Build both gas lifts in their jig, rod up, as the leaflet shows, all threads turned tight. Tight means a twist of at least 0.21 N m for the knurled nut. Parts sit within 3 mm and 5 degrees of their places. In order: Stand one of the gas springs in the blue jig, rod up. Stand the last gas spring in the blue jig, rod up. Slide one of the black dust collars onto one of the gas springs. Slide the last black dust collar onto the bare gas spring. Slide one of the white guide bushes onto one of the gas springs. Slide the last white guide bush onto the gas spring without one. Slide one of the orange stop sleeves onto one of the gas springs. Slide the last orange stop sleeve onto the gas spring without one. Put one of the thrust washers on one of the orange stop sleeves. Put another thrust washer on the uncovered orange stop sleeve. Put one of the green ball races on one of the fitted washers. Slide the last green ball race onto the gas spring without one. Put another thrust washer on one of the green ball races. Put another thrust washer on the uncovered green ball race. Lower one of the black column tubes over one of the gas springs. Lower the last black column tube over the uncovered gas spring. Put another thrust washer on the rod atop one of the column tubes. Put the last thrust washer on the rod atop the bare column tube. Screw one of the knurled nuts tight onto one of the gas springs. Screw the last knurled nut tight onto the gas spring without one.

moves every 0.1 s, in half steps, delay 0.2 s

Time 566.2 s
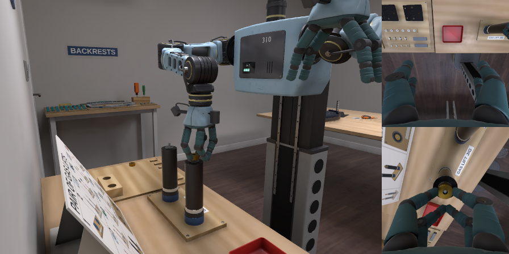C512 R507552410500600500556500583020t519482630i519518630m481506629r481496629e483484482 L562499362500600500448500585112t519566631i519434631m481434631r481566631e630478363

R477502500500660500500
R475502506500660500500e496506507
R478502510500660500500e493502512
R479502516498660499500e488502516
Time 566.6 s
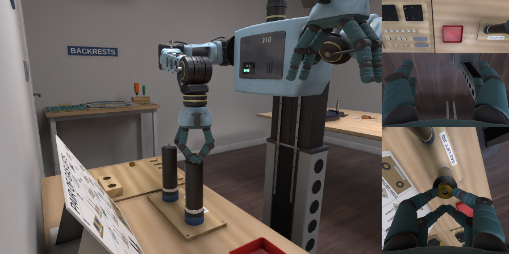C512 R503552408500600500600500500020t519482630i519518630m481506629r481496629e484485482 L562499362500600500448500585112t519566631i519434631m481434631r481566631e630478363

R482502519498660499500e487502513
R486502524500660500500e486502520
R492502525500660500500e487504518
R497502528500660500500e487504518
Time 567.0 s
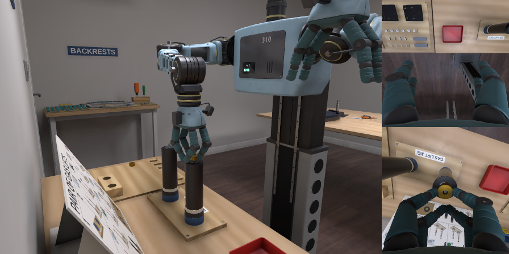C512 R500552410500600500565500424020t519482630i519518630m481506629r481496629e482485484 L562499362500600500448500585112t519566631i519434631m481434631r481566631e630478363

R503502527500660500500e488506521
R507502527500660500500e489506519
R513502526500660500500e491504516
R517502522500660500500
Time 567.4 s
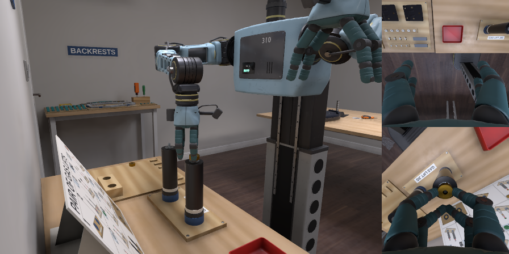C512 R498552413500600500483500401020t519482630i519518630m481506629r481496629e480485487 L562499362500600500448500585112t519566631i519434631m481434631r481566631e630478363

R521502519500660500500
R525502513500660500500
R525502508500660500500e503512499
R524502503500660500500e506510494
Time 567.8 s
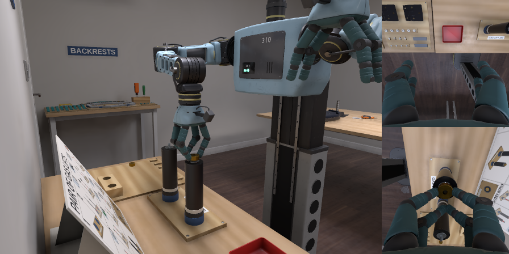C512 R501552417500600500414500449020t519482630i519518630m481506629r481496629e478486489 L562499363500600500448500585112t519566631i519434631m481434631r481566631e630478363

R524502498500656500500e509508489
R521502496501636498500e509508489
R517502494500608500500
R511502497500570500500
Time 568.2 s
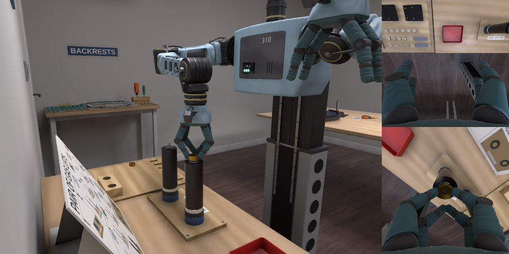C512 R504552417500600500403500523020t519482630i519518630m481506629r481496629e479488489 L562499362500600500448500585112t519566631i519434631m481434631r481566631e630478363

hold
hold
hold
hold
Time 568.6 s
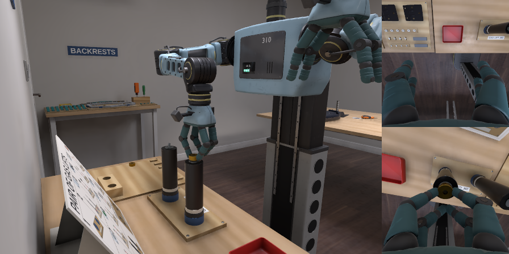C512 R506552416499600500431500573020t519482630i519518630m481506629r481496629e480488488 L562499362500600500448500585112t519566631i519434631m481434631r481566631e630478363

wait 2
R501500503t500510497i500484494m500486493r500513493
R501500503501496498500t500499500i500499500m500499500r500499500
R497498505501476498500t500498500i500502500m500502500r500498500
R495496509500448500500t500496500i500504500m500504500r500496500
R488496512500408500500t500492500i500508500m500514500r500487500
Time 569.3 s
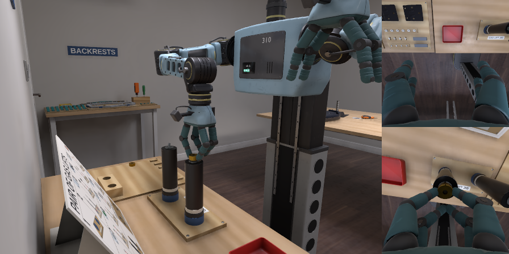C512 R506552416499600500433500574020t519482630i519518630m481507630r481496629e480488488 L562499362500600500448500585112t519566631i519434631m481434631r481566631e630478363

R482496510500376500500t500491500i500508500m500515501r500483501e492488509
R479498508500354500500t500497500i500503500e492486509
R476498505500346500500t500502501m500507501r500491501e495486504
R477498500500342500500e497490505
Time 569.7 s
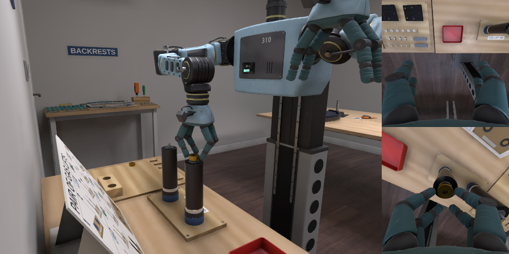C512 R505552417500600500409500541036t519473630i519525631m481517630r481485630e479488489 L562499362500600500448500585112t519566631i519434631m481434631r481566631e630478363

R477498496500340500500m500502500e500494500
R478498490500338500500e503494495
R483500485500338500500m500501500r500499500e506494490
R488498481500340500500e510494483
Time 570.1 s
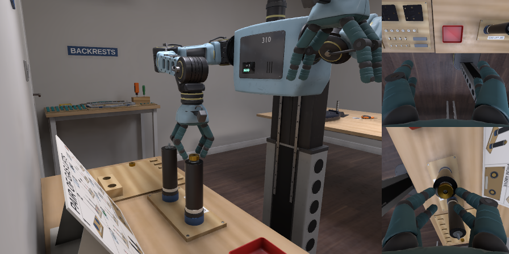C512 R502552417500600500405500469035t519475631i519526631m481524631r481476631e478486490 L562499362500600500448500585112t519566631i519434631m481434631r481566631e630478363

R492498479500340500500e513494478
R497500477500340500500e515498479
R503500479500340500500e516498477
R509500480500338500500e517500480
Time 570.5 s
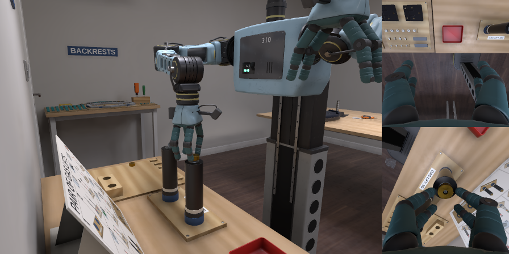C512 R499552414500600500474500403034t519475631i519526631m481525631r481475631e479485487 L562499362500600500448500585112t519566631i519434631m481434631r481566631e630478363

R513498482500340500500e516498481
R518498485500338500500e516498481
R520500489500340500500e514498485
R523498493499340502500e512498484
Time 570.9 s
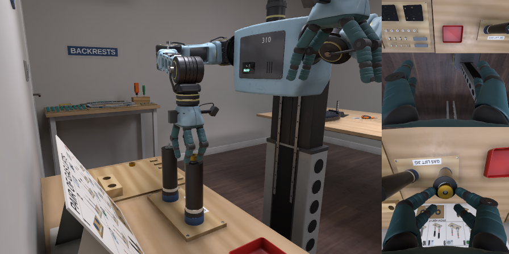C512 R499552410500600500558500419034t519475631i519526631m481525631r481475631e482485484 L562499362500600500448500585112t519566631i519434631m481434631r481566631e630478363

R524498498497340501500e508498486
R526498504498340499500e505496491
R524498510500338500500
R523498516500340500500
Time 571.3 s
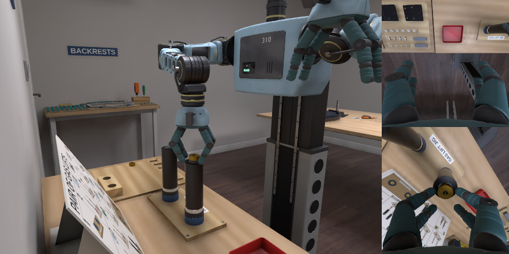C512 R503552408500600500600500493034t519475631i519526631m481525631r481475631e484484482 L562499362500600500448500585112t519566631i519434631m481434631r481566631e630478363

R521500519500340500500
R516500524500340500500e493496508
R511500525500344500500
R506498525500364500500
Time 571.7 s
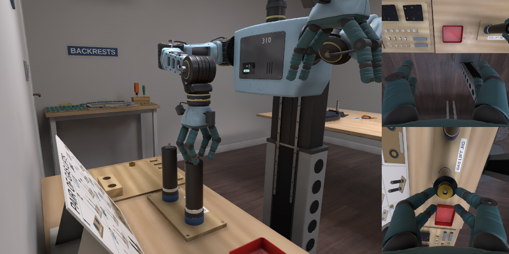C512 R506552410500600500569500572034t519475631i519526631m481525631r481475631e483484482 L562499362500600500448500585112t519566631i519434631m481434631r481566631e630478363

R502498520500392500500
R501498514500430500500
hold
hold
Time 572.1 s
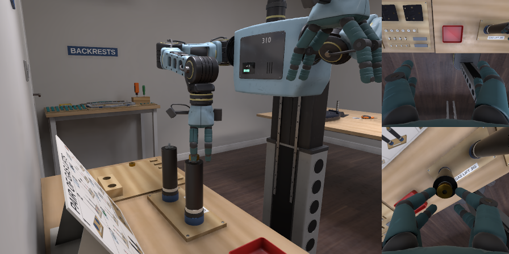C512 R508552413500600500505500600034t519475631i519526631m481525631r481475631e482483484 L562499362500600500448500585112t519566631i519434631m481434631r481566631e630478363

R501500503
hold
hold
R501500503t500505500i500496500m500495500r500505500
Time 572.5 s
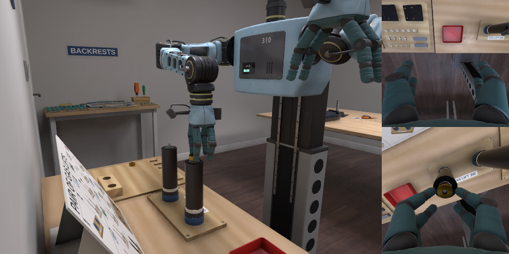C512 R508552414500600500482500598034t519475631i519526631m481525631r481475631e481483485 L562499362500600500448500585112t519566631i519434631m481434631r481566631e630478363

R499502502
Rt500506500m500495500
Rt500506500i500496501m500495500r500505500
Rt500501499i500496500m500495500r500504500
Ri500501500m500495500r500504500
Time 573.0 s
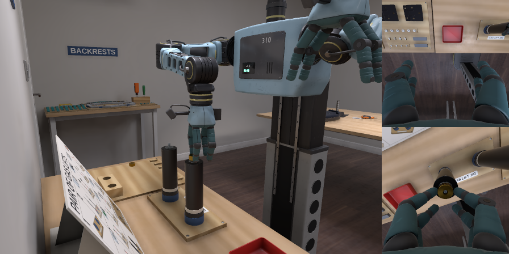C512 R508552414500600500483500598027t519479631i519523631m481521631r481479631e481484484 L562499362500600500448500585112t519566631i519434631m481434631r481566631e630478363

Rt500499500m500495500r500504500
Rm500495500r500504500
Rm500495500r500504500
Rm500495500r500504500
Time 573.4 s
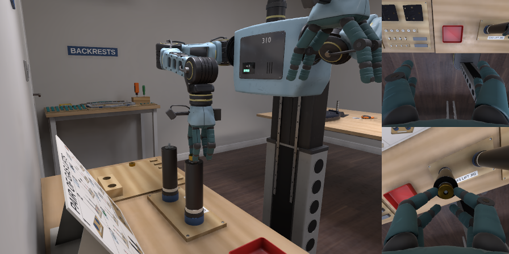C512 R507552413500600500483500598026t519480631i519522631m481515631r481484631e481484484 L562499362500600500448500585112t519566631i519434631m481434631r481566631e630478363

Rm500495500r500504500
Rm500495500r500504500
Rm500495500r500504500
Rr500504500
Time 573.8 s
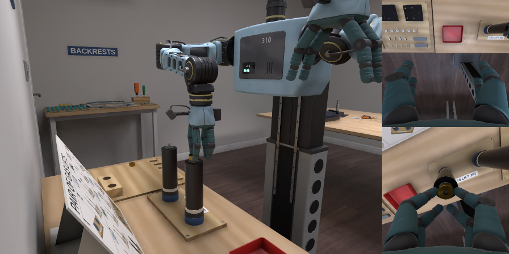C512 R507552413500600500483500598026t519480631i519523631m481510631r481488631e481484484 L562499362500600500448500585112t519566631i519434631m481434631r481566631e630478363

Rr500504500
R501498503500504500500t500502499i500499500m500498499r500501499
R503498499500524500500t500515494i500479492m500479488r500520489
R504498493500552500500t500528486i500461479m500464472r500535473
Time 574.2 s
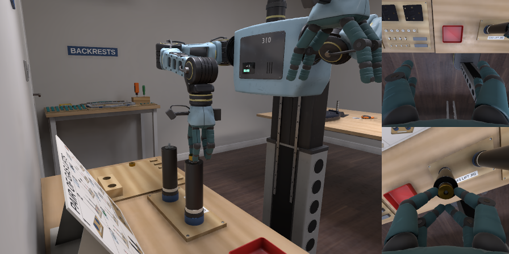C512 R507552413500600500483500598026t519480631i519523631m481506632r481492631e481484484 L562499362500600500448500585112t519566631i519434631m481434631r481566631e630478363

R501498487500592500500t500534479i500453466m500457458r500543460e512498484
R499498483499624502500t500532481
R492498482499646502500t500531481
R490498482499656502500m500459459
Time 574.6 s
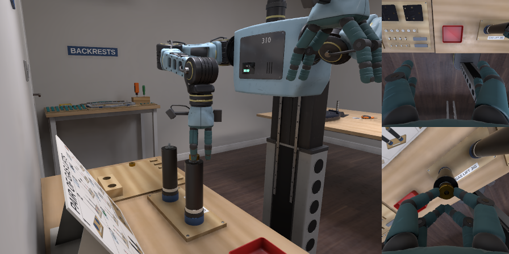C512 R508552412500600501506499600019t519485630i519520630m481503630r481494630e482484483 L562499362500600500448500585112t519566631i519434631m481434631r481566631e630478363

R483498485498658499500e507502492
R481498489497660501500
R478498494499660502500
R478498498500660500500
